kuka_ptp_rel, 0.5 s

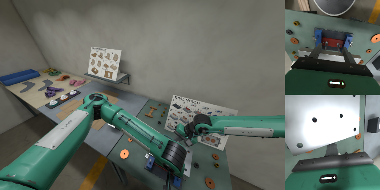R joints 98 62 -122 130 -98 43 -85, 435 -195 162, 9 42 -90, 46 78 42, 0. L joints 83 -3 -103 120 69 -84 95, 304 -121 161, 13 -6 -99, 50 87 1, 71. Torso joints 712. Base. Camera 143 -4 718, 81 -1 -59, -1 -100 0

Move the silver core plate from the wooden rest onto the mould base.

R: PTP_REL {A1 -0.01, A2 0.00, A3 0.00, A4 -0.07, A5 0.08, A6 -0.02, A7 -0.11}
L: PTP_REL {A1 -0.01, A2 -0.01, A3 0.00, A4 -0.07, A5 0.03, A6 0.02, A7 -0.07}
L: GRIP(69.9)
SET_base({forward -10.6, left -2.1, turn_left 1.45})
